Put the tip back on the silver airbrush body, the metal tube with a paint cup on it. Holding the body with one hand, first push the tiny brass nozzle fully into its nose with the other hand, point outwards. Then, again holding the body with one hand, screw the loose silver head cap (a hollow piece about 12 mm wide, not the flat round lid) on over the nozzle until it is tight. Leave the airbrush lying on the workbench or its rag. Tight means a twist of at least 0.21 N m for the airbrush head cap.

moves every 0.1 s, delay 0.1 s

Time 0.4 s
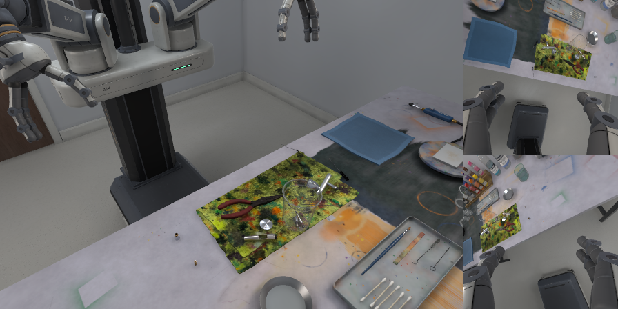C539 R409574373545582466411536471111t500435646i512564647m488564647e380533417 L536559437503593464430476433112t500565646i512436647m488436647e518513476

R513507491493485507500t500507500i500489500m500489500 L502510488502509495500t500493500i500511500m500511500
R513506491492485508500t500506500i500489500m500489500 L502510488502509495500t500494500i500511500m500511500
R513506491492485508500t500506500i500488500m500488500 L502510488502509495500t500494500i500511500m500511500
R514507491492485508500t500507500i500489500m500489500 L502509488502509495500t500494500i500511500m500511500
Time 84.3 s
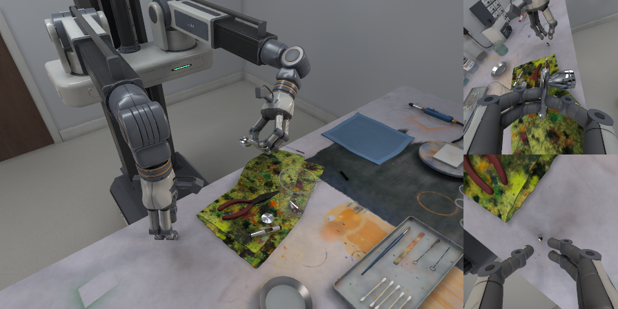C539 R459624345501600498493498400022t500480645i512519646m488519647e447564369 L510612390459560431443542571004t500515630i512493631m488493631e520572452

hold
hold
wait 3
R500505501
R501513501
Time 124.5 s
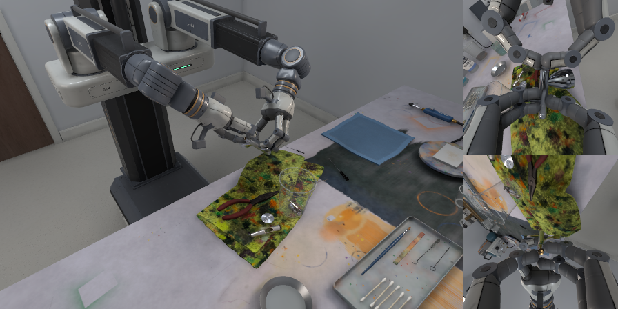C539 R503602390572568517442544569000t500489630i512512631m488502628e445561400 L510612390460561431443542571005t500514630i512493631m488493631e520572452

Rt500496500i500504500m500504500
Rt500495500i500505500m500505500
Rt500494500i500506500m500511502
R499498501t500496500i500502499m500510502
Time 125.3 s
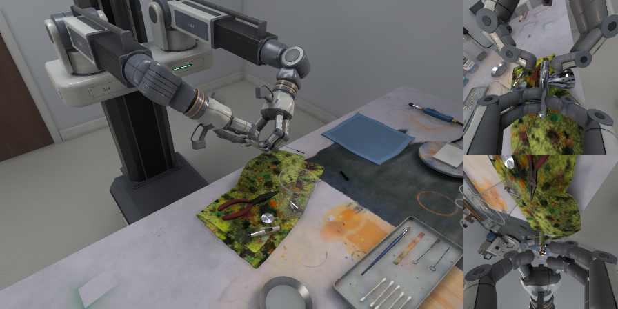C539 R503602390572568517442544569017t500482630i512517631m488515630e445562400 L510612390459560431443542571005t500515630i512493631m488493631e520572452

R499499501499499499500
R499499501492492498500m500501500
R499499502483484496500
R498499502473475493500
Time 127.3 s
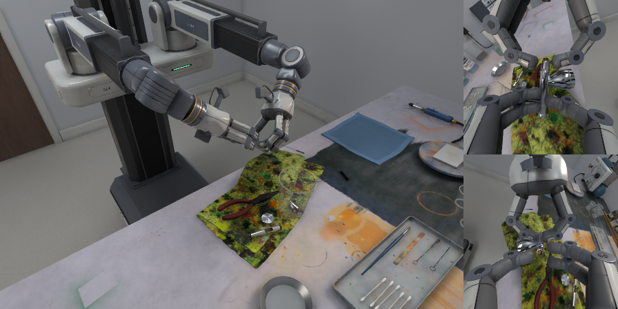C539 R502604388571567520562454436017t500482630i512517631m488516631e444563397 L510612390459560431443542571005t500515630i512493631m488493631e520572452

R501497500460463490500
R501497501460462490500
R502496501460462490500
R501496501460463489500
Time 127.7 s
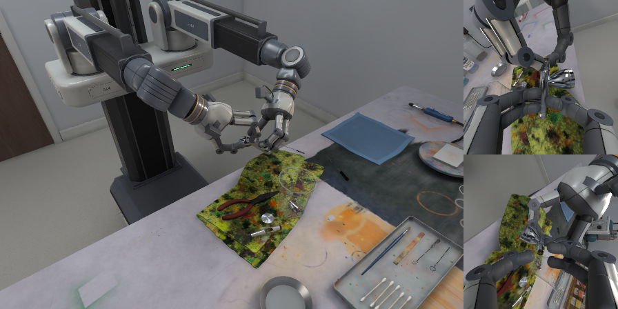C539 R503603388570568520568427509017t500482630i512517631m488516631e445562396 L510612390459560431443542571005t500515630i512493631m488493631e520572452

R501496502460463489500
R501497502460463490500
R501497502459463490500
R500497503459463490500
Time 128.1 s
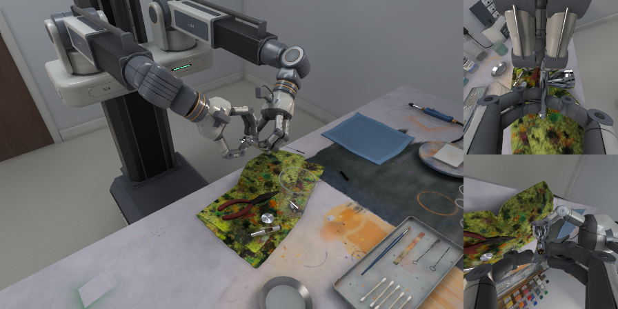C539 R504602388571568519534444576017t500482630i512517631m488516631e446562397 L510612390459560431443542571005t500515630i512493631m488493631e520572452

R499497504461464490500
R499497504468470492500
R499498503477478494500
R500498502487488497500
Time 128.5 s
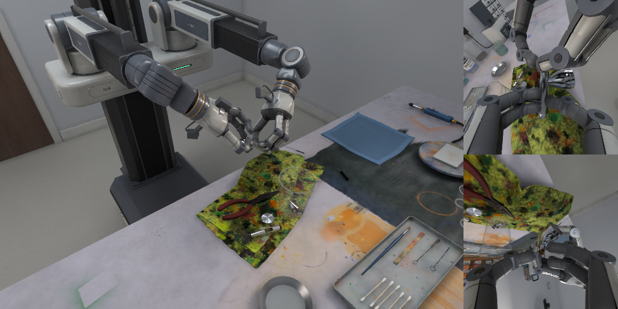C539 R504602389571568518490485598017t500482630i512517631m488516631e446561399 L510612390459560431443542571005t500515630i512493631m488493631e520572452

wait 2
R499499501500500500500
hold
Rt500504500i500496500m500496500
Rt500505500i500495500m500495500
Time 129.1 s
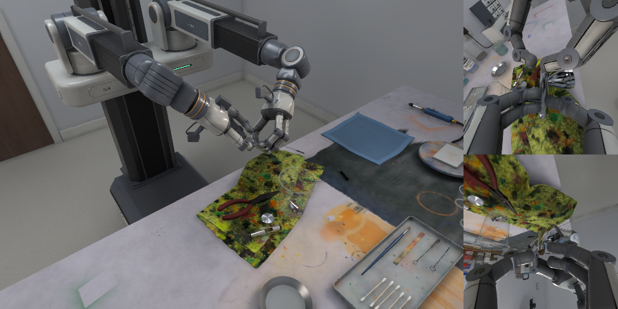C539 R504602389571568518479496598017t500482630i512516631m488516631e446561399 L510612390459560431443542571005t500515630i512493631m488493631e520572452

Rt500505500i500495500m500495500
Rt500504500i500495500m500495500
R499498501501501500500t500503500i500498500m500495500
R499498501508507502500t500503500i500500499m500495500
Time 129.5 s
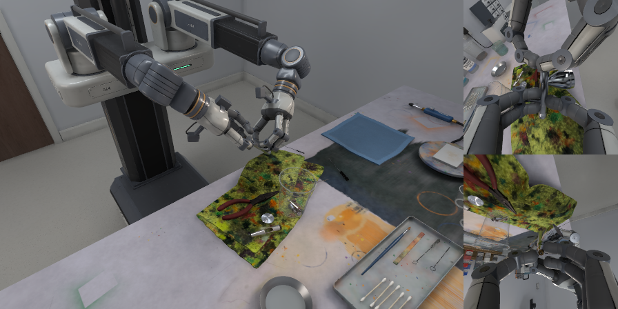C539 R504602389571568518479496598007t500487630i512512631m488511631e446561399 L510612390459560431443542571005t500515630i512493631m488493631e520572452

R500498500517515504500t500504500m500495500
R500499499527525507500t500500499i500498499m500500499
R499500498535533509500t500502498i500496499m500499499
R499500499539537510500t500503497i500494498m500498498
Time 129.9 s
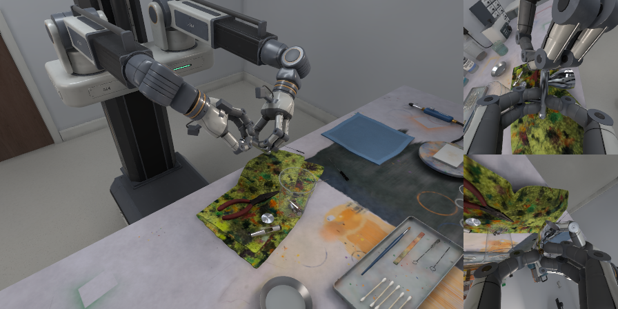C539 R504602389571568518500474596002t500490630i512512631m488506631e446561398 L510612390459560431443542571005t500515630i512493631m488493631e520572452

R499500499540537510500t500505496i500494497m500497498
R498500499540537509500t500506496i500493497m500496498
R498501499540537509500
R497501500540537510500
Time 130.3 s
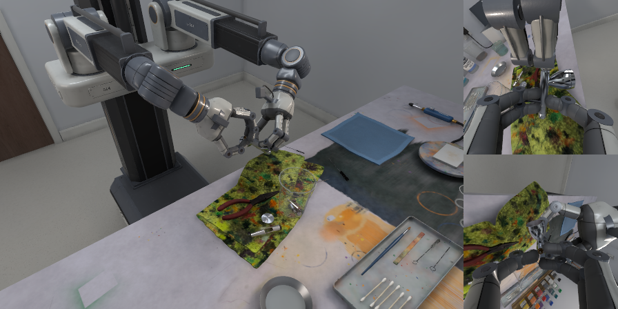C539 R503603388571568519554430546001t500489629i512511631m488504628e446562397 L510612390459560431443542571005t500515630i512493631m488493631e520572453

R498500501540537510500
R498500501540538510500
R498500502540538510500
R498500502540537510500
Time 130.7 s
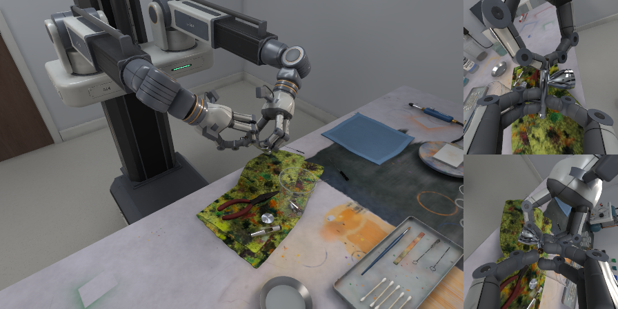C539 R503604387571567520570435470000t500489630i512511631m488503628e445563396 L511611390459560431443542571005t500515630i512493631m488493631e520572453

R498500503540537510500
R498499503540537510500
R499498503540538509500
R499498503540538509500
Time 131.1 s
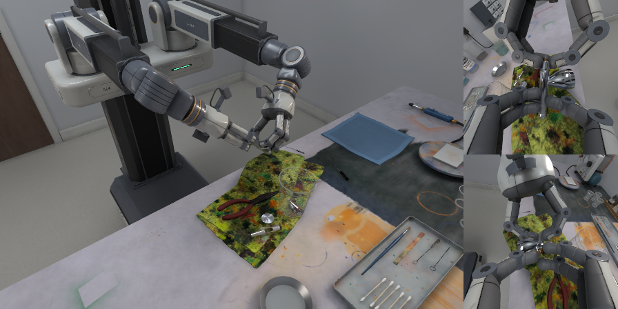C539 R502604388572567520543480412000t500489630i512511631m488502628e444564397 L511611390459560431443542571005t500514630i512493631m488493631e520572452

R500498504540537510500
R500497504541537510500
R500497503540538510500
R501497503540538510500
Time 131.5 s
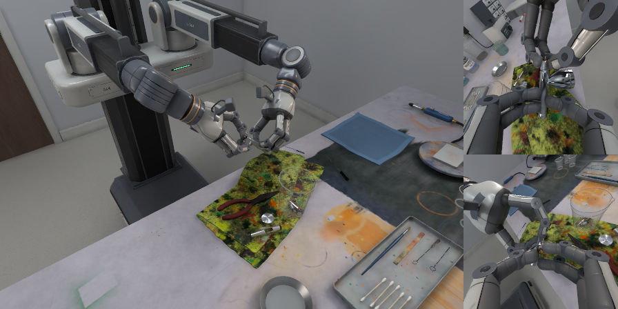C539 R501604390572566519491537408000t500489630i512511631m488502628e443564399 L511611390459560431442542570005t500514630i512492631m488493631e520572452

R501496502540537510500
R502496502540537509500
R502496501540538509500
R502496501540538510500
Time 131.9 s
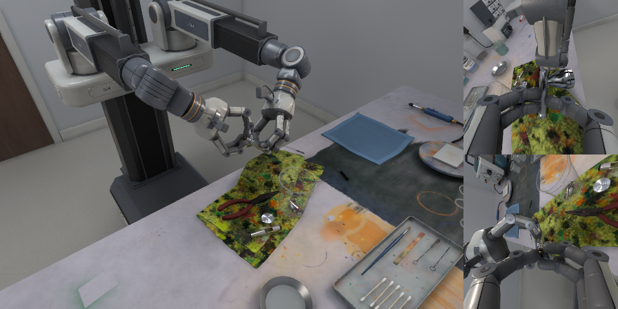C539 R502603391573566518444572459000t500489630i512511631m488502628e443563400 L511612390460560431442542570005t500514630i512492631m488493631e520572452

R502496500540537510500
R502496499540537510500
R502497499539536510500
R501497499532530508500
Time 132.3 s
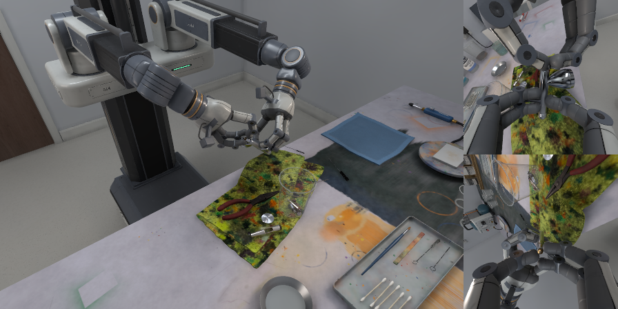C539 R503602391572567517432564536000t500489630i512511631m488502628e444562401 L510612390460561431443542571005t500514630i512493631m488493631e520572452

R501498499523522506500
R500498499513512503500
hold
hold
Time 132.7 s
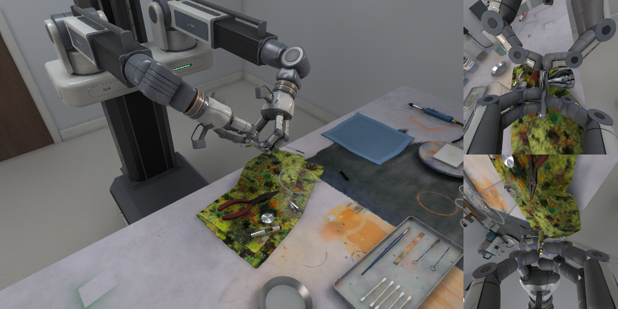C539 R503602390572567518442544569000t500489630i512511631m488502628e445562400 L510612390460561431443542571005t500514630i512493631m488493631e520572452

hold
Rt500503498i500497499
Rt500501500i500499500
Rt500498500i500501500m500502500
Rt500497500i500503500m500503500
Rt500495500i500504500m500505500
Rt500494500i500507500m500510501
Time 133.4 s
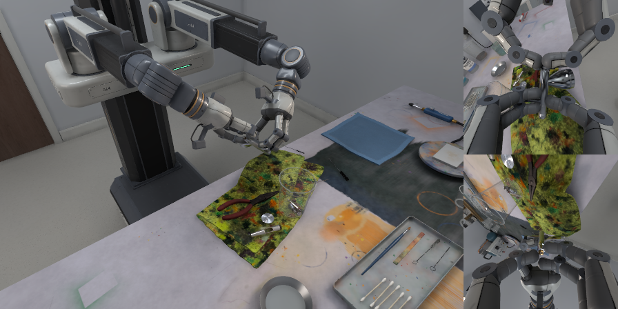C539 R503602390572567517442544569002t500489630i512512631m488503628e445562400 L510612390460561431443542571005t500515630i512493631m488493631e520572452

Ri500504500m500510502
Ri500501500m500508502
Rm500505502
hold
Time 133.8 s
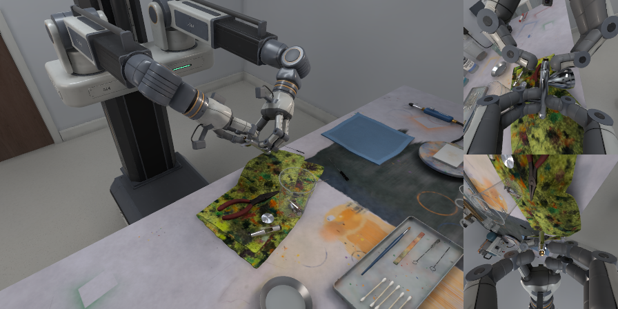C539 R503602390572567518442544568016t500483630i512518631m488514629e445562400 L510612390459560431443542571005t500515630i512493631m488493631e520572452

hold
hold
R499499501496496499500
R499499502488489497500
R498500502478480494500
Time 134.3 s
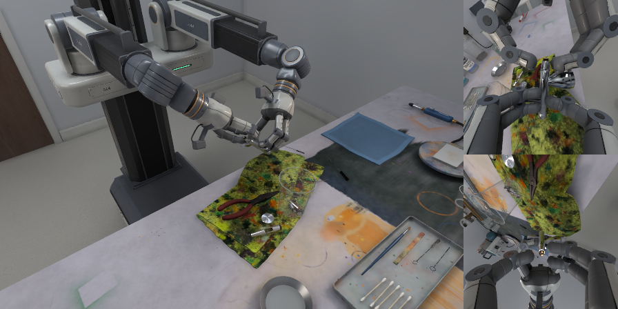C539 R503602390572567518441546566017t500482630i512517631m488516630e445562400 L510612390459560431443542571005t500515630i512493631m488493631e520572452

R498500502468471492500
R497500501462465490500
R497500501460463490500
R497501500459463490500
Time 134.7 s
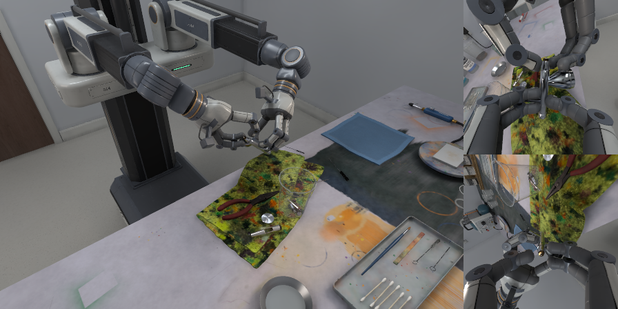C539 R503603390572567518431571517017t500482630i512517631m488516630e444563400 L510612390459560431443542571005t500515630i512493631m488493631e520572452

R498501500459463490500
R498500499460463490500
R498500499460463490500
R498500499460463490500
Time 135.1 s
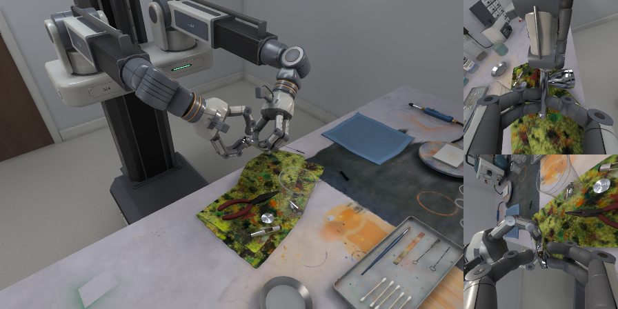C539 R502604390573566518453567442017t500482630i512517631m488516630e443564400 L510612390459560431443542571005t500515630i512493631m488493631e520572452

R499500499460462490500
R499499498460462490500
R500499498460463489500
R500498498460463489500
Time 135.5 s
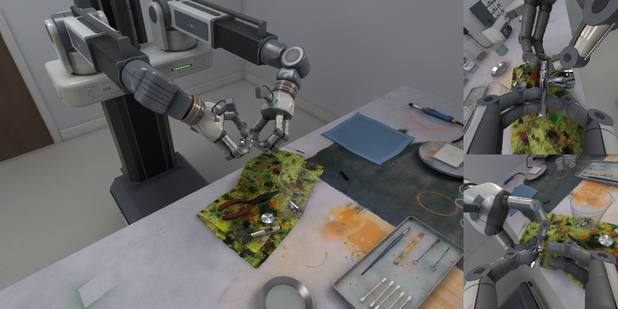C539 R502604389572566520505524403017t500482630i512517631m488516630e444564398 L510612390459560431443542571005t500515630i512493631m488493631e520572452

R500498498459463490500
R501498499459463490500
R501497500460463490500
R501497499460463490500
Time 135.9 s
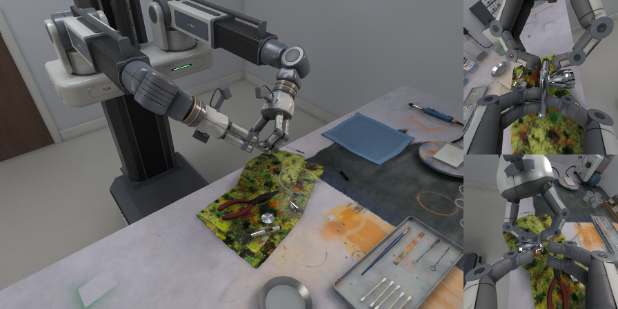C539 R502604388572566520553466422017t500482630i512517631m488516630e444564397 L510612390459560431443542571005t500515630i512493631m488493631e520572452

R501496499460463490500
R502496500459462490500
R502496501459462490500
R501497502460463490500
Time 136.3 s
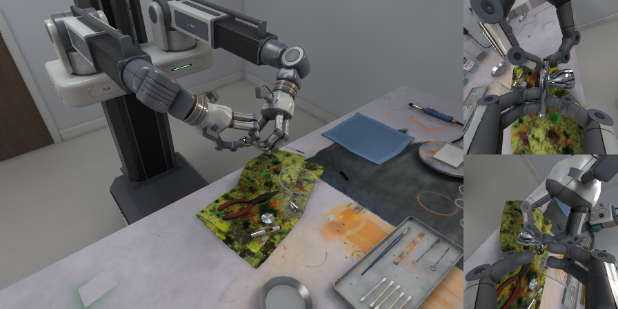C539 R503603387571567520570432479017t500482630i512517631m488516630e445563396 L510612390459560431443542571005t500515630i512493631m488493631e520572452

R500497502460463490500
R500496502460463490500
R501496503460463490500
R501497504460463490500
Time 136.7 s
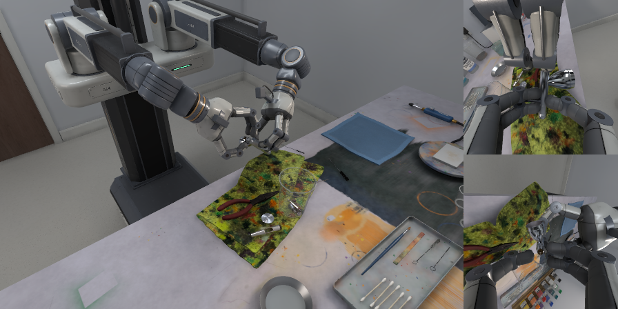C539 R503602388570568519545436562017t500482630i512517631m488516630e446562397 L510612390459560431443542571005t500515630i512493631m488493631e520572452

R500498504460463489500
R499498503464467491500
R499498503471474493500
R499498502481483495500
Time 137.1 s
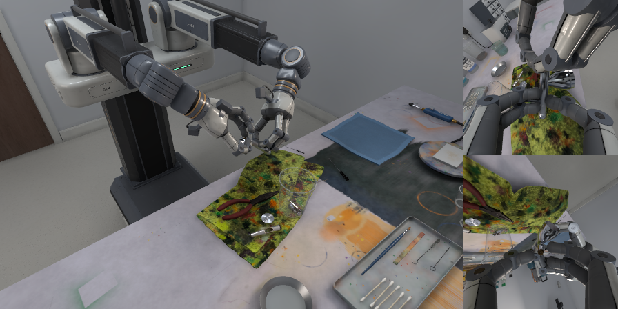C539 R504602389571568518495479598017t500482630i512517631m488516630e446561399 L510612390459560431443542571005t500515630i512493631m488493631e520572452

R499498502492492498500
R499499501
R500499501500500500500
hold
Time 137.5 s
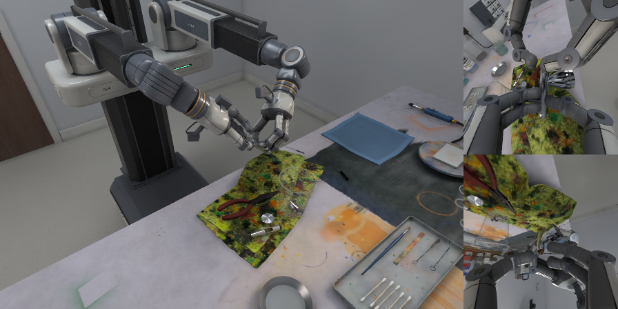C539 R504602389571568518479496598017t500482630i512517631m488516630e446561399 L510612390459560431443542571005t500515630i512493631m488493631e520572452

Rt500506500i500495500m500495500
hold
Ri500494500m500495500
Rt500504500i500494500m500495500
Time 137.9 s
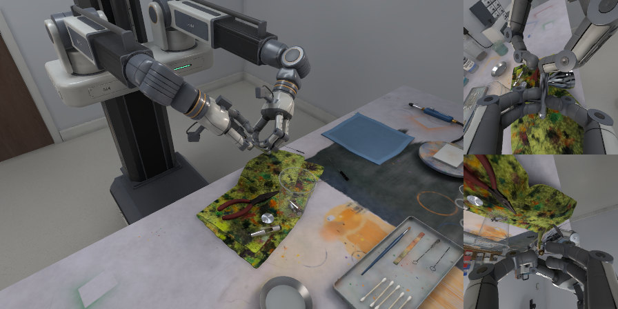C539 R504602389571568518479496598010t500486630i512514631m488513631e446561399 L510612390459560431443542571005t500515630i512493631m488493631e520572452

Rt500503500i500499500m500495500
R500498501t500501500i500500499m500495500
R500498501t500498499m500495500
Rt500501498i500496498m500499499
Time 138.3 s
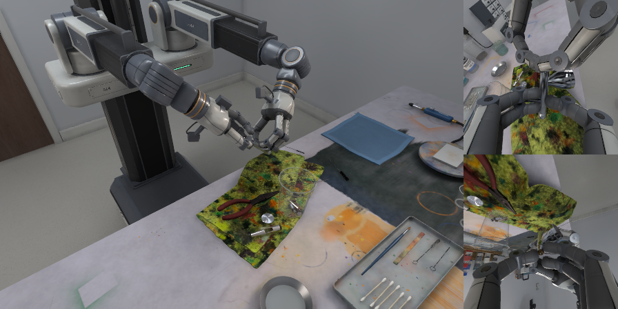C539 R504602389571568518479496598004t500489630i512512632m488508631e446561399 L510612390459560431443542571005t500515630i512493631m488493631e520572452

Rt500504497i500494498m500499498
Rt500507496i500493497m500498497
Rt500505497m500499498
Rt500503499i500495498m500501501
R499499501504504501500t500502499
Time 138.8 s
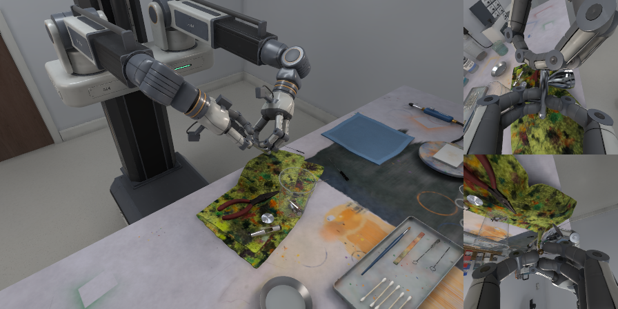C539 R504602389571568518479496598002t500489629i512512631m488504628e446561399 L510612390459560431443542571005t500515630i512493631m488493631e520572452

R499499500512511503500
R499499499522520505500
R500499498532529508500
R499500498538535509500
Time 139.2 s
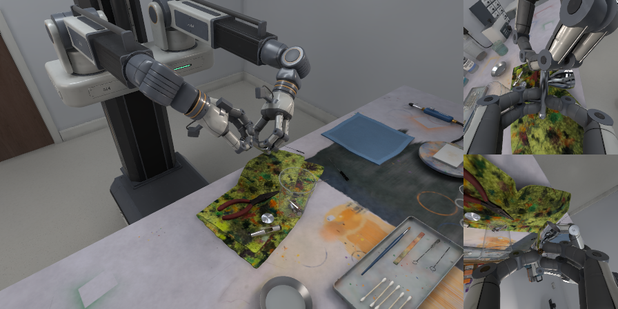C539 R504602389571568518500474596002t500489629i512511631m488506630e446561399 L510612390459560431443542571005t500515630i512493631m488493631e520573452

R499500498540537510500t500503498m500499499
R498501499540537510500t500504497i500495497
R498501500540537510500t500505497i500494497
R498501500540537510500m500498499
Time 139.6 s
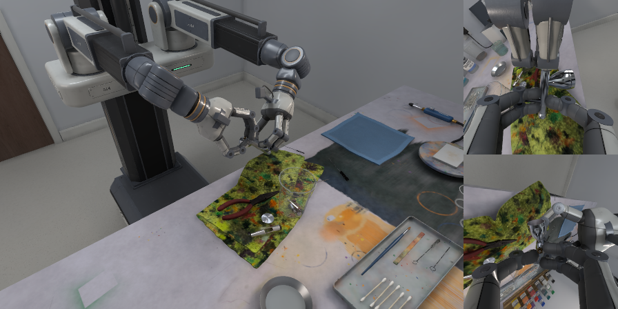C539 R504602388571568520545436562002t500489629i512511631m488505629e446562397 L510612390459560431443542571005t500515630i512493631m488493631e520573452

R498500501540537510500t500506496i500493497
R498500501541537510500
R497501502541537510500m500498499
R497501503540537510500t500505498i500494498
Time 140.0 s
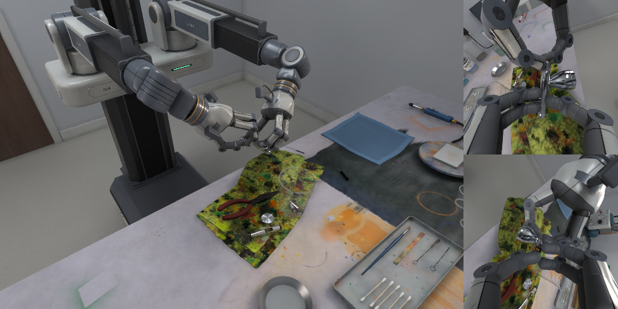C539 R503603387571567521570432479000t500492627i512509630m488504628e446563396 L510612391459560431443542571005t500515630i512493630m488493631e520573453

R497500504540537510500
R498499504540537510500i500494498
R498499504540537510500t500503499m500498500
R499498505540537509500 Lm500518486
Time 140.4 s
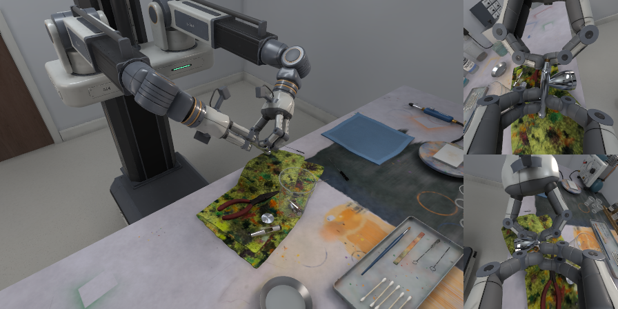C539 R502604388572566521553466422000t500494627i512507630m488503628e444564396 L510611391459560431443542571005t500515630i512493630m488493632e520572453

R499498506540537509500t500503499i500495498
R500497505540537510500m500497499
R501497505540537510500t500503499
R501496505540537510500i500496498m500496499
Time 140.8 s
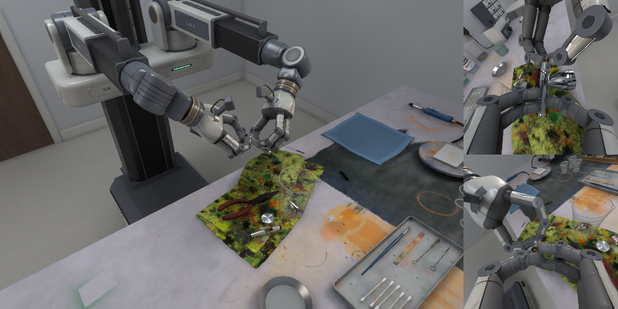C539 R502604389573565519498531405000t500496627i512504630m488503629e443565398 L511611390459560431443542570005t500515630i512492630m488493632e520572453

R501496505540537510500i500496498
R502495503540537510500
R503495502540537510500t500503499
R503495501540537510500m500496498
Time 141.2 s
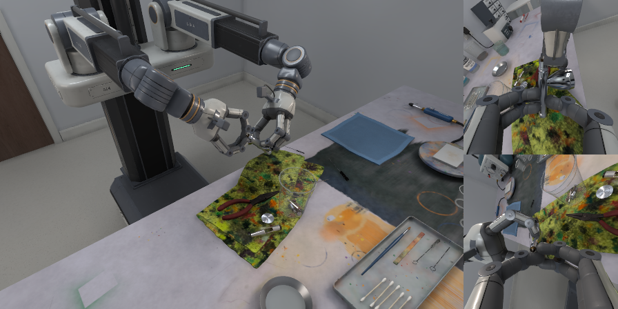C539 R502604390573566518449570450000t500496627i512503629m488503629e443564400 L511611390459560431442542570005t500514630i512492630m488493631e520572452

R504495501540537510500
R504495500540538510500
R504495499540538510500
R503496498536533509500i500496498
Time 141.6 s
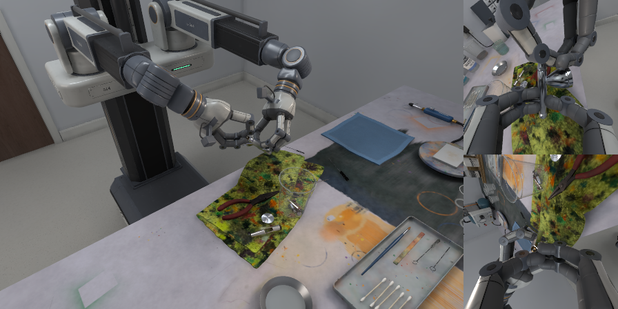C539 R502603391572567517431568526000t500497627i512504629m488503629e444563401 L511612390460560431442541570005t500514630i512491632m488493631e520572452

R503497498528526507500
R502498498518517504500 Lt500483489i500519484
R502499499508508502500
R501499499
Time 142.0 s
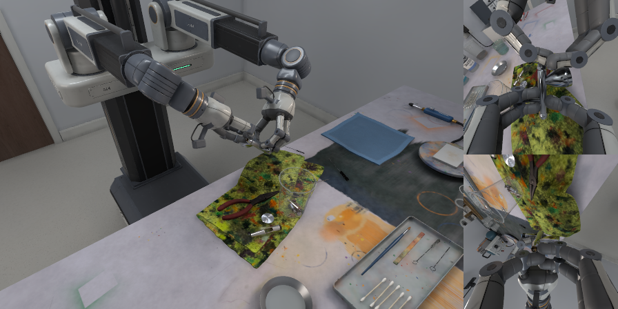C539 R503602391572567517441546567000t500497627i512504629m488503629e445562401 L511612390460561431442541570005t500514630i512491632m488493631e520572452

hold
hold
Rt500500499i500497499m500497499
Rt500494501i500504500m500504500
Rt500487503i500511501m500512501
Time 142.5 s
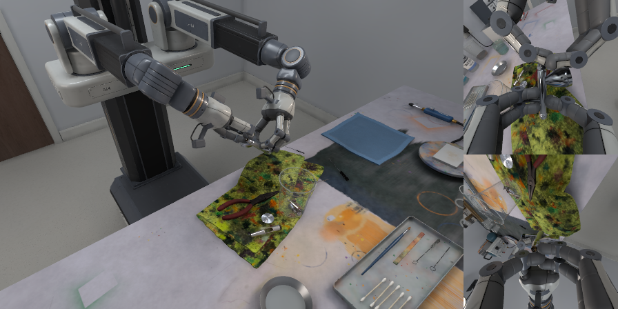C539 R503602391572568517442544569000t500497627i512504629m488503629e445562401 L511612390460561431442541570005t500514630i512491632m488493631e520572452

Rt500485503i500514501m500514501
Rt500486502i500512501
Rt500492501i500510502
Rt500498500i500503500
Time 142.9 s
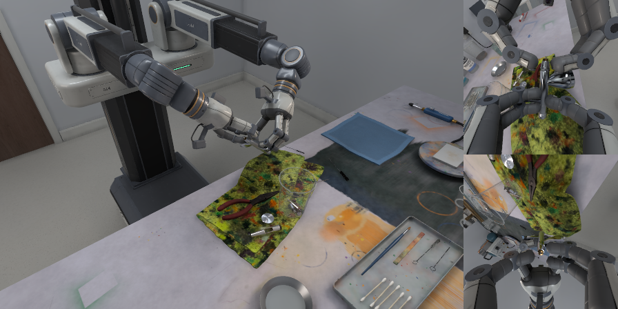C539 R503602390572568517442544569015t500483629i512516630m488515630e445562401 L510612390460561431443542571005t500514630i512492631m488493631e520572452

Ri500499500
Ri500498500
Rt500501500
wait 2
R499499501492492498500
R498499502483484495500
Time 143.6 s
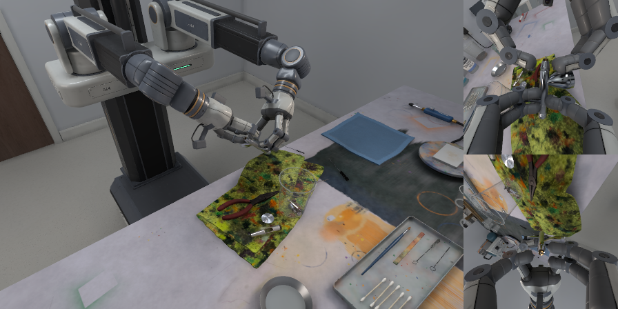C539 R504602390572568517442544568019t500481629i512518631m488517630e445562401 L510612390459560431443542571005t500514630i512492631m488493631e520572452

R498500502472474492500
R497500502464467491500
R497500501460463490500
R497500500460462489500
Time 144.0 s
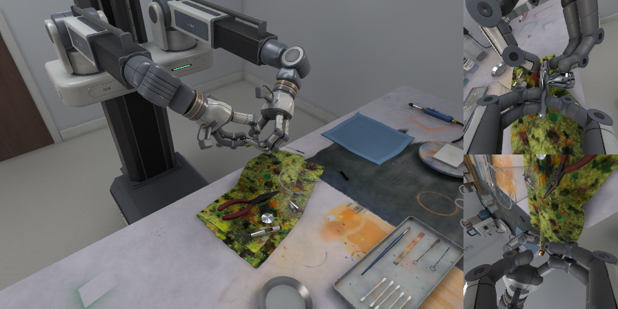C539 R503603391573566517432568526019t500481629i512518631m488517630e444563401 L510612390459560431443542571005t500514630i512493631m488493631e520572452

R497501500460462489500
R498501499459463489500
R498500499459463489500
R498500499459462489500
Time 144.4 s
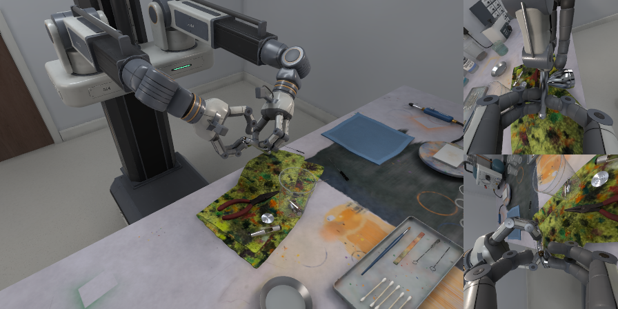C539 R502603390573565519450571449019t500481629i512518631m488517630e443564400 L510612390459560431443542571005t500514630i512493631m488493631e520572452

R498500499459462490500
R499499498459462490500
R499498498459463489500
R500499498460463489500
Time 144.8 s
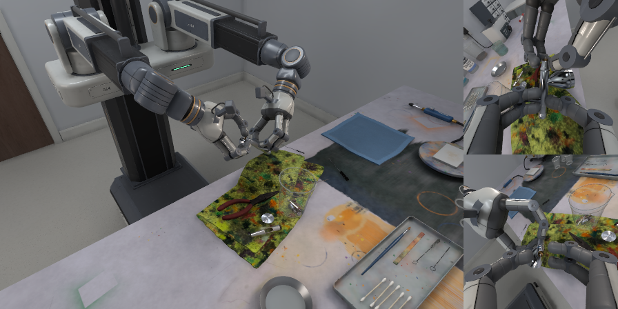C539 R502604389573565521494536407019t500481629i512518631m488517630e443564398 L510612390459560431443542571005t500514630i512493631m488493631e520572452

R500499498460462489500
R501498498459462490500
R501497499459462489500
R501496500461464490500
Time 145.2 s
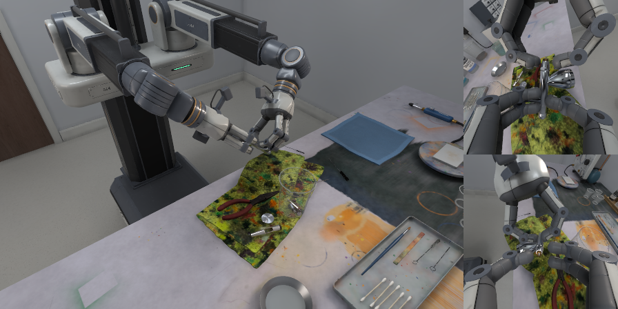C539 R502604388572566522551472419019t500481629i512518631m488517630e444564396 L510612390459560431443542571005t500514630i512493631m488493631e520572452

R501496500468470491500
R501497500476478494500
R500498500486488497500
hold
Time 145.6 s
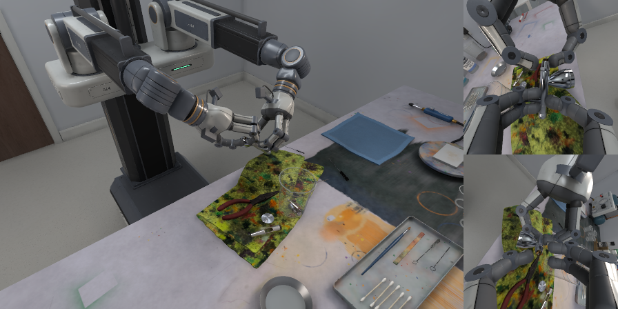C539 R503603388570567522571437469019t500481629i512518631m488517630e446563395 L510612390459560431443542571005t500514630i512493631m488493631e520572452

hold
hold
R498499501t500505500i500495500m500496500
R497500501
Ri500495500m500496500
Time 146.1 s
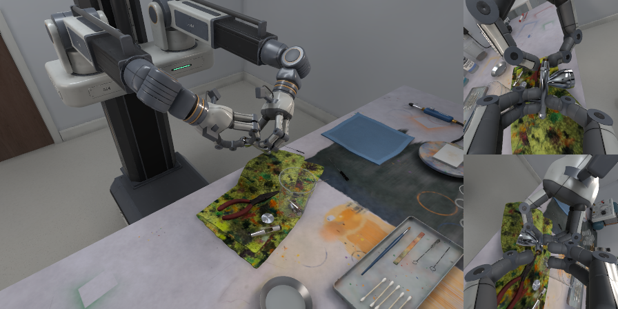C539 R503603387570568521571435474018t500482629i512517631m488517630e446562395 L510612390459560431443542571005t500514630i512493631m488493631e520572452

Rt500503500i500495500m500496500 Li500517487
Rt500503500i500495500m500496500
Rt500503500i500495500m500496500
Rt500504500i500500499m500495500
